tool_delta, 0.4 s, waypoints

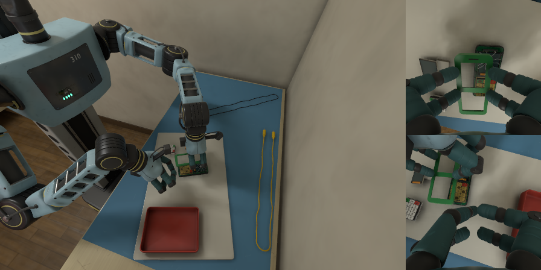R -80 541 288, 56 81 19, 31 0 -95, 0, tips 1 0 132, 19 12 105, -19 13 105, -19 -13 105. L -10 571 367, 0 100 0, 20 0 -98, 34, tips 19 25 110, 19 -25 111, -19 -25 111, -19 25 110. Base. Camera 614, 2 77 64, 100 -3 0

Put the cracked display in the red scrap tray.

R500499501500501500500t501497501i500502503m500502503r500498503 L500500499502501500485t500482488i500526480m500527480r500474481 B500500500
